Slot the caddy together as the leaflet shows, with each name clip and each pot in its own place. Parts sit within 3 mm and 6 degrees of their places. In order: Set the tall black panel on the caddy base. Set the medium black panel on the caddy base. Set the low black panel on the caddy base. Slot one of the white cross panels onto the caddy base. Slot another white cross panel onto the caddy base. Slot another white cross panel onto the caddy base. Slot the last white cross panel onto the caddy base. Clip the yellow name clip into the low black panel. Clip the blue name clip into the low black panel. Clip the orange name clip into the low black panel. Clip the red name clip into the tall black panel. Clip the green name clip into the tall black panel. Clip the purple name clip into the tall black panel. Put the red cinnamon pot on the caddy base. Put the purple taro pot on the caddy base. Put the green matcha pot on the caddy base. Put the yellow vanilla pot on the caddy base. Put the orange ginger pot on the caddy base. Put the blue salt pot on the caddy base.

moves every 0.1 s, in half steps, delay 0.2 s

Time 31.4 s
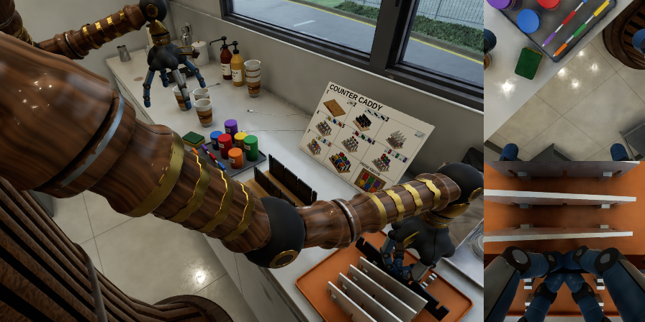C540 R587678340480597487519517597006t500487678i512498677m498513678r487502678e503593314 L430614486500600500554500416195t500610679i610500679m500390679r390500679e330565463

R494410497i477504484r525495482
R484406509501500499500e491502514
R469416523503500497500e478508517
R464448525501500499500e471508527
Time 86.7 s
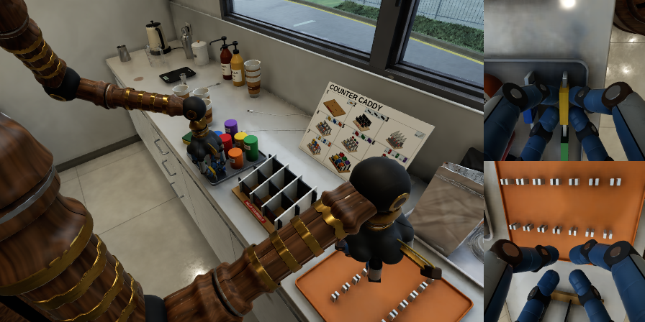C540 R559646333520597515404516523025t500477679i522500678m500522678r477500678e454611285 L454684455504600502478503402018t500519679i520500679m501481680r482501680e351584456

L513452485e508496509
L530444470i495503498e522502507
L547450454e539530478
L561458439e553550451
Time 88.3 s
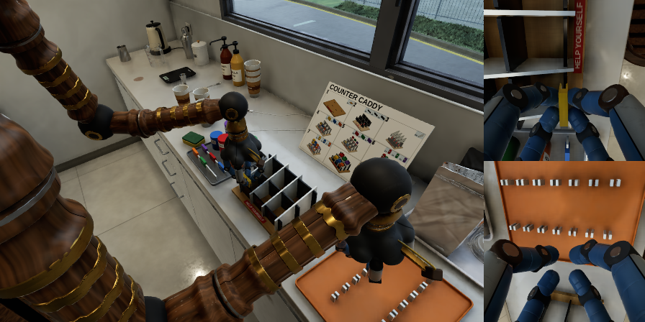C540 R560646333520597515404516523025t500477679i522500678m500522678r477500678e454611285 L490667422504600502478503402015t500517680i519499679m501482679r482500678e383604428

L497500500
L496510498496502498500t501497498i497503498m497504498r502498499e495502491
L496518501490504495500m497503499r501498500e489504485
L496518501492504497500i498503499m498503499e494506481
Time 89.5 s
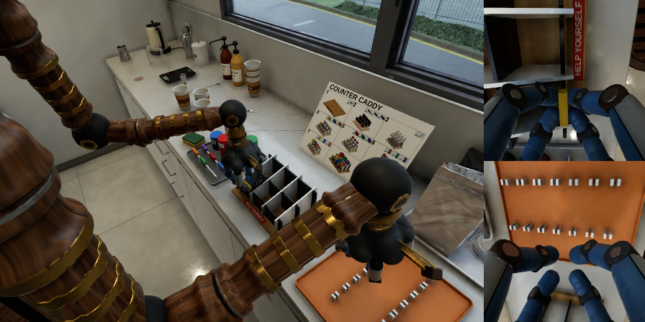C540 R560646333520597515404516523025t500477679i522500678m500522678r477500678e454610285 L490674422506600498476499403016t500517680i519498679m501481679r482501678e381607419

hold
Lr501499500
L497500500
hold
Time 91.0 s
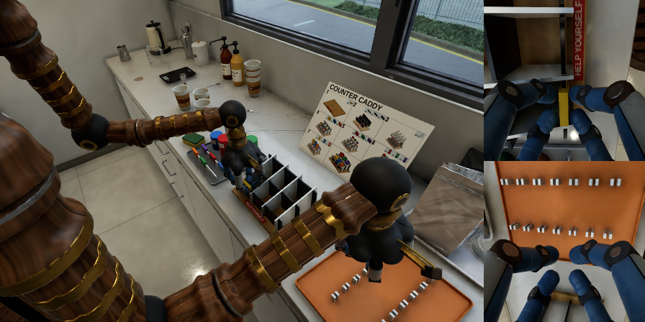C540 R560646333520597515404516523025t500477679i522500678m500522678r477500678e454610285 L490675422506600498476499403027t500523679i524499679m501476679r477501678e381607419

L497492500e505504487
L497480500e507508469
L491470508e501508466
L479466527503500500500e488504481
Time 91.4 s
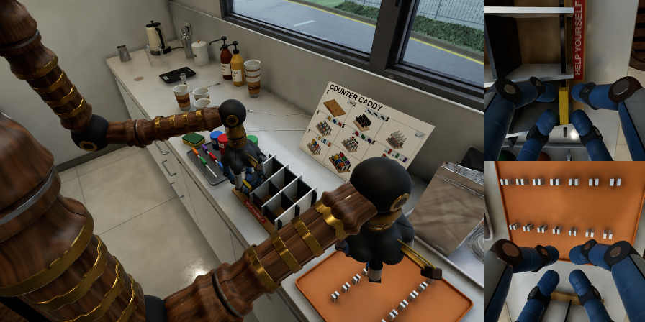C540 R560646333520597515404516523025t500477679i522500678m500522678r477500678e454611285 L490673422507600498476499403031t500525679i525499679m500475679r475500679e381607418

L464474552506498497500e470496514
L452488569506498497500e452486542
L446500577504498496500e443480550
L444506578506498495500e440480544
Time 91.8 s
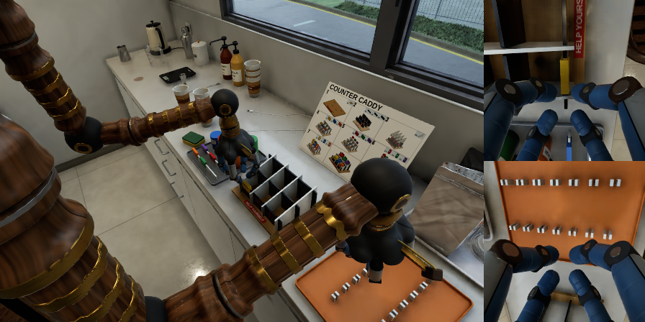C540 R560646333520597516404516523025t500477679i522500678m500522678r477500678e454611285 L484668431508600501477503403031t500526679i525499679m500475679r475500679e377607416

L446512577506498495500e442480537
L447516576504500496500e448478532
L450520570506500497500e454478526
L458524560506498497500e461482520
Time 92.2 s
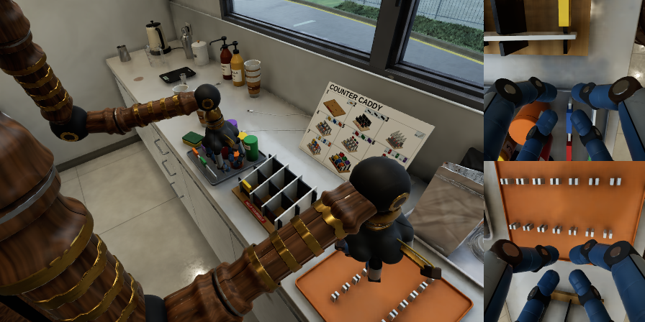C540 R559646333520597515404516523025t500477679i522500678m500522678r477500678e454611285 L472670448512599505478507403031t500526679i525499679m500475679r475500679e363603426

L467526544503498497500
L479524527
L490516512501500499500
hold
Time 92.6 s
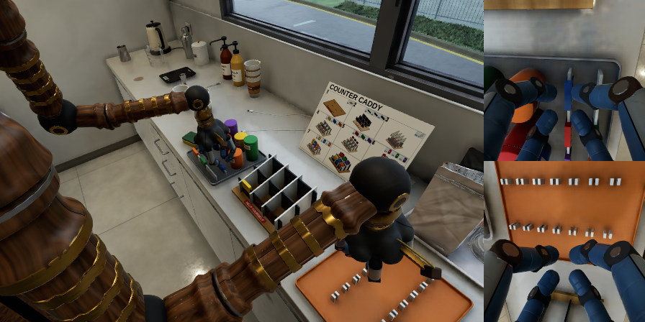C540 R559646333520597515404516523025t500477679i522500678m500522678r477500678e454610285 L464675460513599508479510403031t500526679i525499679m500475679r475500679e354599431

hold
hold
hold
hold
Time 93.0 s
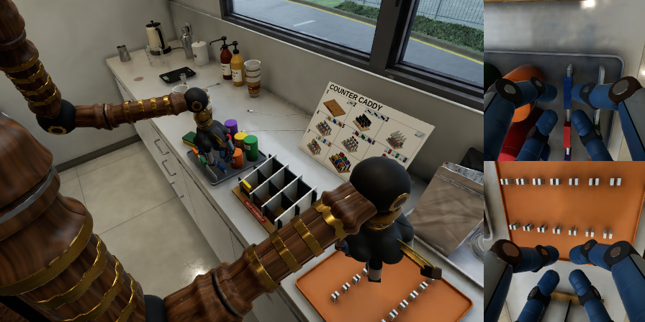C540 R559646333520597515404516523025t500477679i522500678m500522678r477500678e454610285 L464677461514599508479511403031t500526679i525499679m500475679r475500679e353598431

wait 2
L500500497
L499506496
L499520496
L500530497
L499530499
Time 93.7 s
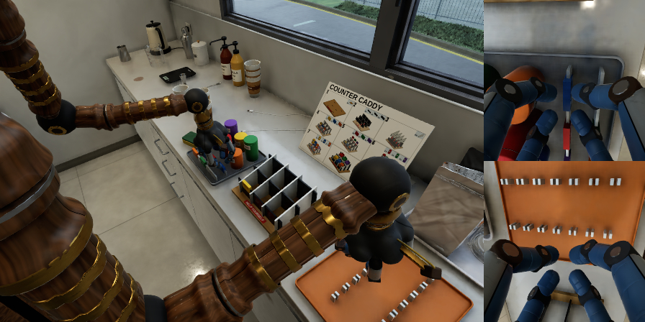C540 R559646333520597515404516523025t500477679i522500678m500522678r477500678e454610285 L464678461514599508479511403031t500526679i525499679m500475679r475500679e353599430

L499522499e506502503
L499510499
hold
hold
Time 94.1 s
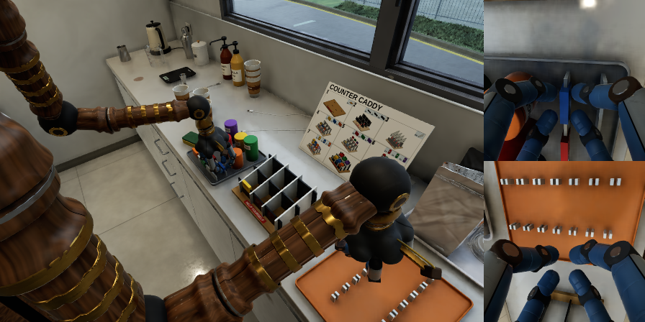C540 R559646333520597515404516523025t500477679i522500678m500522678r477500678e454611285 L464684461514599508479511403031t500526679i525499679m500475679r475500679e354599430

hold
L499500499t500497500i497501500m500504499r502500500
Lt500495500i495501500m500506499r504500500
Lt500495500i495500500m500506500r505500500
Lt500495500i495500500m500505500r505500500
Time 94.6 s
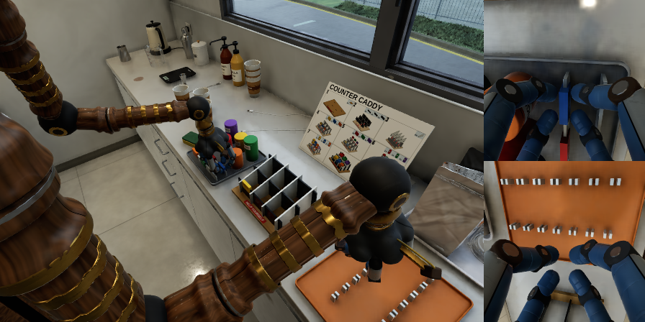C540 R559646333520597515404516523025t500477679i522500678m500522678r477500678e454611285 L464684461514599508479511403028t500524679i524500679m500476679r476500679e354599430

Lt500495500i494500500m500505500r505500500
Lt500500499i494500500m500501500r501500500
L499498499t500498498i496500498m499504498r503500498
Lt500497498i496501496m499505497r505499497
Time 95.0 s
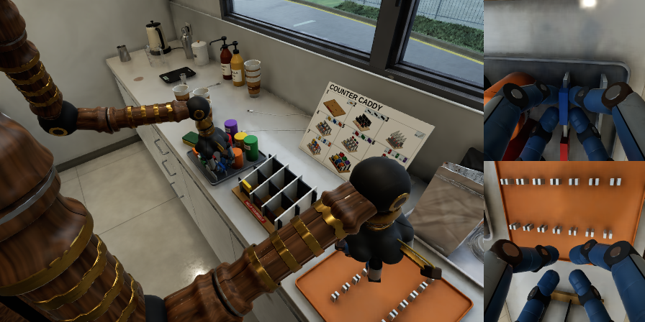C540 R559646333520597515404516523025t500477679i522500678m500522678r477500678e454611285 L464684461514599508479511403019t500519680i519500680m501481680r480500679e354599430

L499496499i497501497
L499480499r504499498
L502462496
L514450477
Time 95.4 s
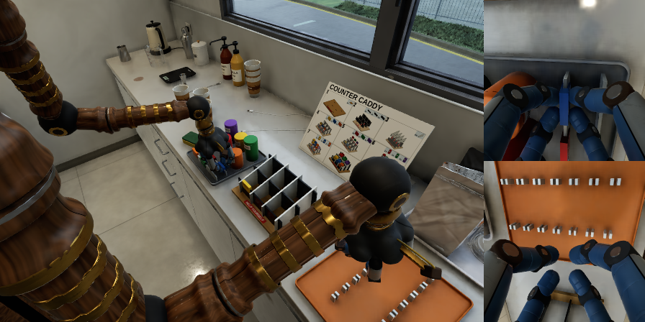C540 R559646333520597515404516523025t500477679i522500678m500522678r477500678e454611285 L464684461514599508479511403017t500519679i518499678m501482679r481501679e354599430

L527444453e523506495
L541446432e536512489
L550452419i497503498r504498498e548520478
L555460412e556524470
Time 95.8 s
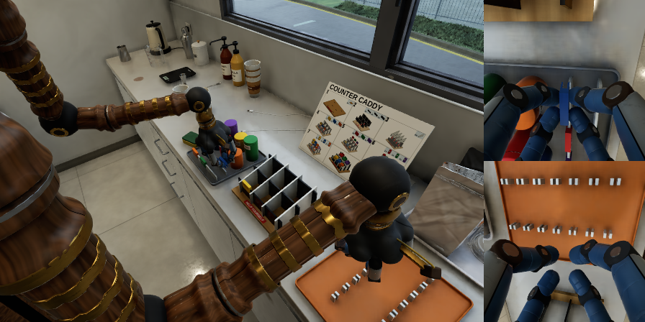C540 R559646333520597515404516523025t500477679i522500678m500522678r477500678e454611285 L468673455514599508479511403017t500519679i518499678m501482678r481501679e355600429

L556464410e561524463
L556468410e566524456
L556474410e566522448
L556480408e568522438
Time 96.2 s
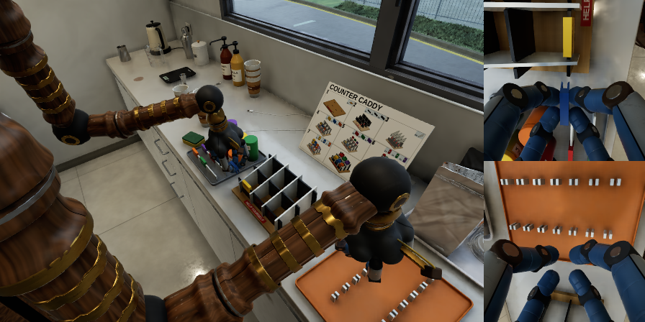C540 R560646333520597515404516523025t500477679i522500678m500522678r477500678e454611285 L482663433514599508479511403017t500519679i518500678m501483678r481501678e369605421

L556488408e567518431
L550502416501500501500t500497498i498503499m498503499e560514432
L543516428e548510431
L527528453e526506449
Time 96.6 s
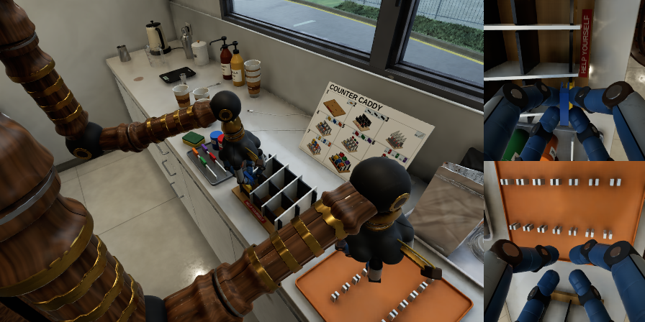C540 R560646333520597515404516523025t500477679i522500678m500522678r477500678e454611285 L494661416513599508479511403017t500519679i518500678m501483678r481501678e380609411

L512530478e511502476
L502518493e500502494
hold
hold
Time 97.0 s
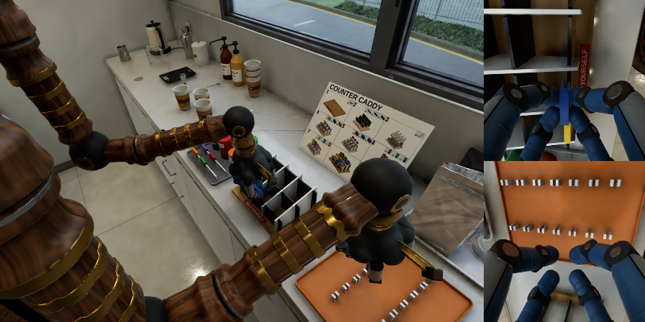C540 R560646333520597515404516523025t500477679i522500678m500522678r477500678e454610285 L499667407512599509479511403017t500519678i518500678m501483679r481501678e387610400

hold
hold
hold
L499500501
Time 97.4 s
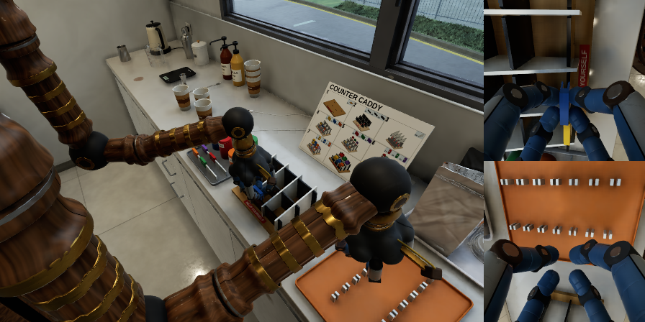C540 R560646333520597515404516523025t500477679i522500678m500522678r477500678e454611285 L499667407513599509479511403017t500519678i518500678m501483679r481501678e387610401

hold
hold
hold
L499502501498500507500t500497499i499502499r503498498
L498504504495500515500i499501500m498502499r503498499
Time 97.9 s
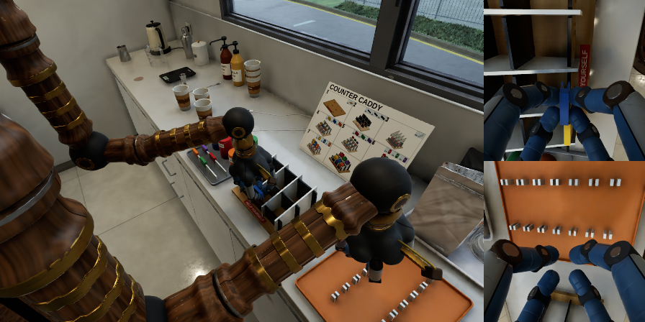C540 R560646333520597515404516523025t500477679i522500678m500522678r477500678e454611285 L499667407513599509479511403017t500519678i518500678m501483679r481501678e387610400

L497508500495500513500t500498499m498501499r502498499
L499514499i499501500
L497516500
L496516501r501498499
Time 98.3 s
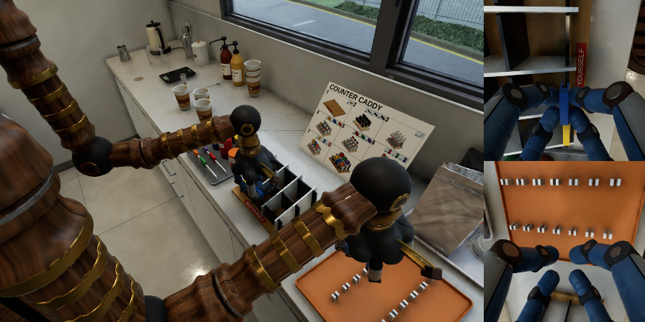C540 R560646333520597515404516523025t500477679i522500678m500522678r477500678e454611285 L499669407505600506478507403017t500519679i519499679m501482679r481501679e392610393

L496518501t500499500
L496518501m498501500
L497514500r501499500
L497510500
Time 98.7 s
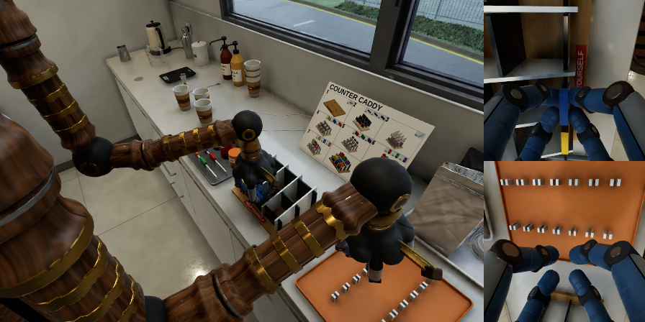C540 R560646333520597515404516523025t500477679i522500678m500522678r477500678e454611285 L499673408505600506479507403018t500519679i519499679m501482678r481500678e392610394

hold
hold
Li500501500m499501500
Lt500499500r501500500
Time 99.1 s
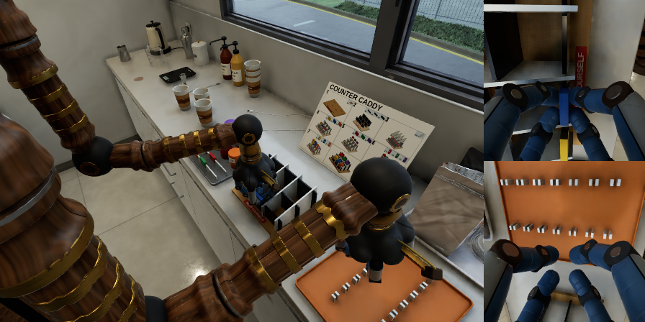C540 R560646333520597515404516523025t500477679i522500678m500522678r477500678e454611285 L499675408505600506479507403018t500519679i519499679m500482679r481500679e391610394

Lt500501500i501500500m500499500r499500500
Lt500502500i501500500r498500500
Lt500503500i502500500m500497500r497500500
Lt500503500i503500500m500497500r497500500
Lt500504500i505500500m500494500r495500500
Li504501500r497499500
Li503501500m499497500
